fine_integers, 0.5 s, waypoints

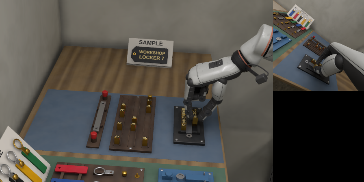R 492 -137 58, 14 5 -99, 94 30 15, 0, tips 22 51 177, 23 81 178, 9 64 89, -15 61 79, -31 59 72. Base. Camera 212 959 799, 34 -79 -51, -91 -41 3
49167,-13700,5833,17938,24663,1976,21,2178,5138,17663,2333,8131,17845,918,6448,8902,-1461,6103,7940,-3117,5890,7230,0,0,0

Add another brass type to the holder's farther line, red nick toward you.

49246,-13858,4898,18138,24596,2091,0,2256,6490,17261,2452,6995,17478,914,6444,8882,-1497,6154,7899,-3048,5881,7230,10,2,0
